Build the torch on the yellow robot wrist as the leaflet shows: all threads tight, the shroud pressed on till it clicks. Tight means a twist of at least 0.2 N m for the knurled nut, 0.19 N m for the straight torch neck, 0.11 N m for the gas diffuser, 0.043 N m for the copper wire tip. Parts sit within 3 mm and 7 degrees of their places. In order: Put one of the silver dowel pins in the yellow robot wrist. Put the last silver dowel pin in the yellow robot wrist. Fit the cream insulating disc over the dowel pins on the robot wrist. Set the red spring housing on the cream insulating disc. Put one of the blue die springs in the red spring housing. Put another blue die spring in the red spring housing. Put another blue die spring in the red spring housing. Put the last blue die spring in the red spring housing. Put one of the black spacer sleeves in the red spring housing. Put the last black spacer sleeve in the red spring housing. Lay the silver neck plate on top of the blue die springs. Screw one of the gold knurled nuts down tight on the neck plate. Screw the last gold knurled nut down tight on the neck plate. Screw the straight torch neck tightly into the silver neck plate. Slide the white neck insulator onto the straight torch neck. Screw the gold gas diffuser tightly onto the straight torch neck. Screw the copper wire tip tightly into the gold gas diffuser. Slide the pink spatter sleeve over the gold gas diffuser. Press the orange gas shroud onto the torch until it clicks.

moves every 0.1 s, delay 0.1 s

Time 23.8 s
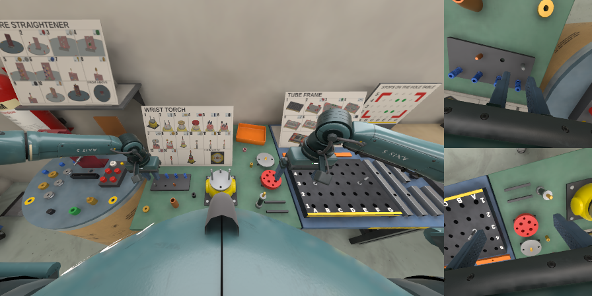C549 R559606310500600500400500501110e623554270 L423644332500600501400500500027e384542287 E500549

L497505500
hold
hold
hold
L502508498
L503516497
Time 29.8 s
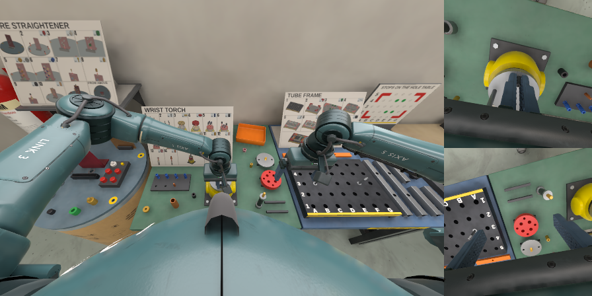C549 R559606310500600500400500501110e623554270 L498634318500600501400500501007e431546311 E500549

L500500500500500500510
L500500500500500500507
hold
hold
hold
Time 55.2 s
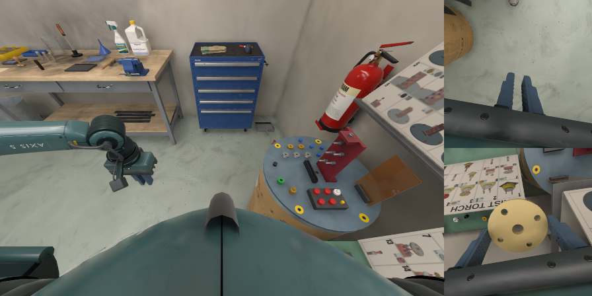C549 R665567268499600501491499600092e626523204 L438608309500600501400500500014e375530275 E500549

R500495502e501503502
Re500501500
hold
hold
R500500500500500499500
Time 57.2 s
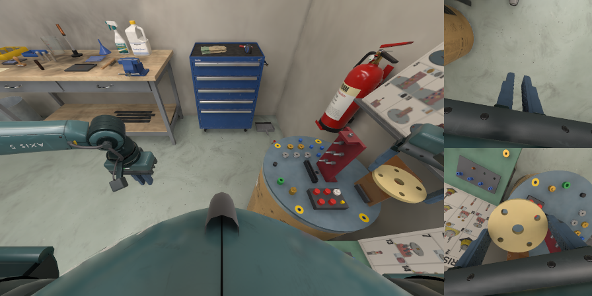C549 R596575290500600500436500577092e633530222 L438608309500600501400500500014e375530275 E500549

R450508515500487501500
R451507515500487501500
R456506513500489500500
R464505510501491500500e489509543
R479503505
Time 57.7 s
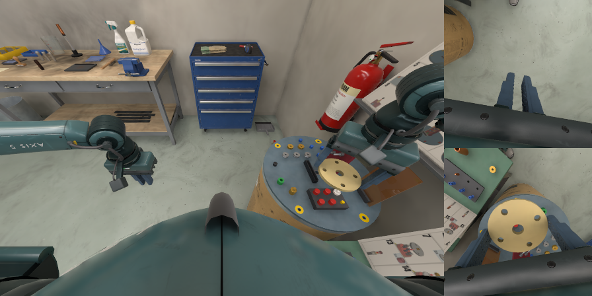C549 R570579298500600500420500560092e631539253 L438608309500600501400500500014e375530275 E500549

R494500502500498501500
hold
R501500500500500500500
hold
B500505500
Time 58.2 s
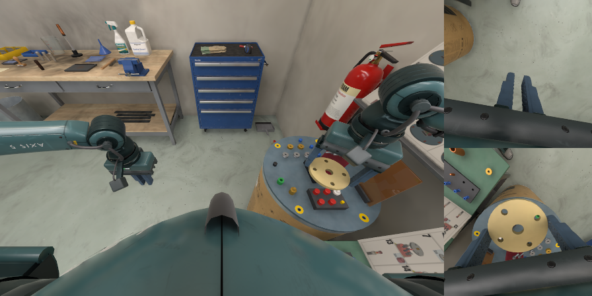C549 R567580299500600501418499557092e630539259 L438608309500600501400500500014e375530275 E500549

B500514500
B500521500
B500523500
B500520500
B500512500
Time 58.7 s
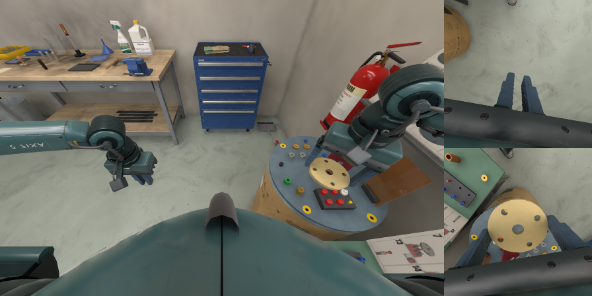C549 R567580299500600501418500557092e631539259 L438608309500600501400500500014e377530275 E500549

B499503498
B498498490
B497498479
B495498468
B493498458
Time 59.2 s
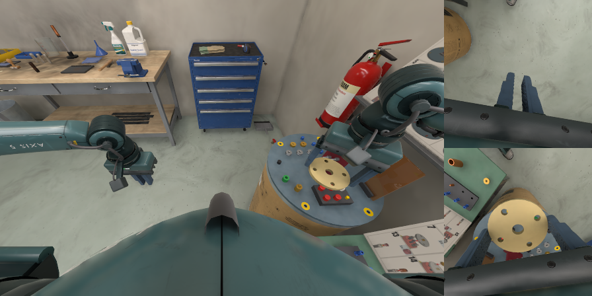C549 R567580299500600501418500557092e629539261 L438608309500600501400500500014e374530273 E500549

B491498448
B490497440
B489497433
B488497429
B488497425
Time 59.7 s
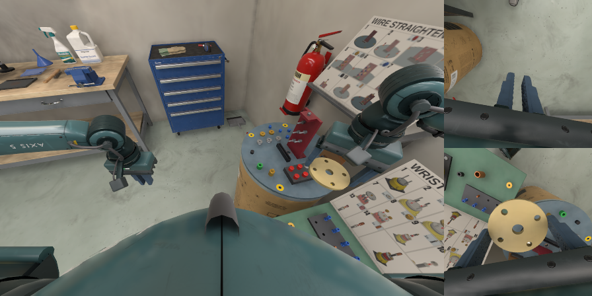C549 R567580299500600501418500557092e628539263 L438608309500600501400500500014e373530272 E500549

B488497424
B487497424
B488496426
B489496429
B489497435
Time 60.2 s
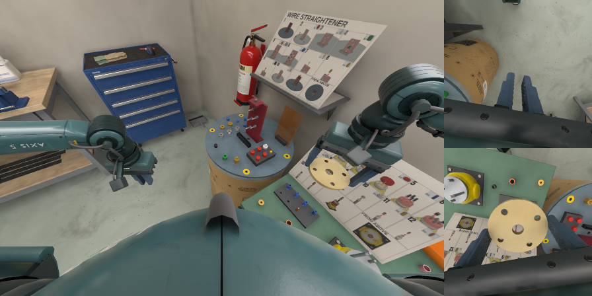C549 R567580299500600501418499557092e628539263 L438608309500600501400500500014e373530272 E500549

B490498442
B492498451
B494498460
B495498470
L500500500 B497499482
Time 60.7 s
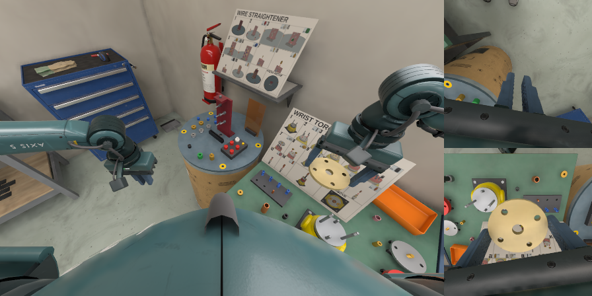C549 R567580299500600501418499557092e629539261 L438608309500600501400500500014e374530274 E500549

B499499492
B500499493
B499498485
B498496473
B497494462
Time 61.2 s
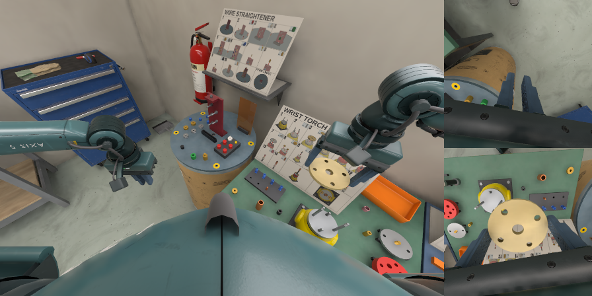C549 R567580299500600500418500557092e629539260 L438608309500600501400500500014e374530273 E500549

B497492452
B497491444
B496490437
B495489431
B495489427
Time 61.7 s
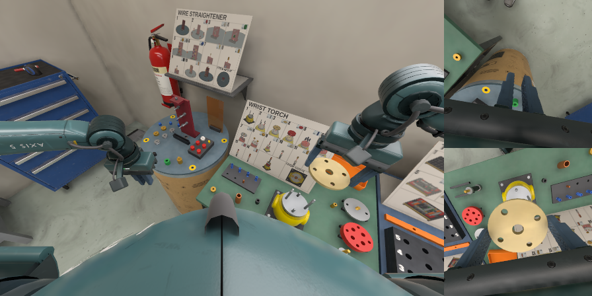C549 R567580299500600501418500557092e628539263 L438608309500600501400500500014e373530271 E500549

B495489424
B495488423
B495488425
B495489428
B495490432
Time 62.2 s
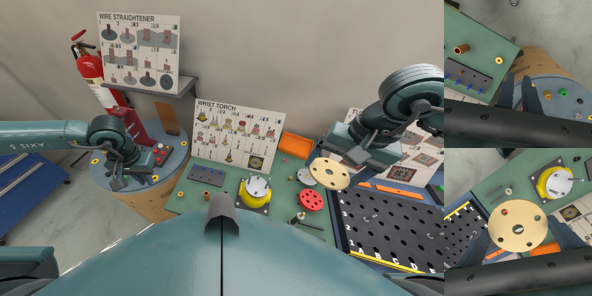C549 R567580299500600501418499557092e628539263 L438608309500600501400500500014e373530271 E500549

B496490437
B497491445
B497493454
B498495464
B498496475
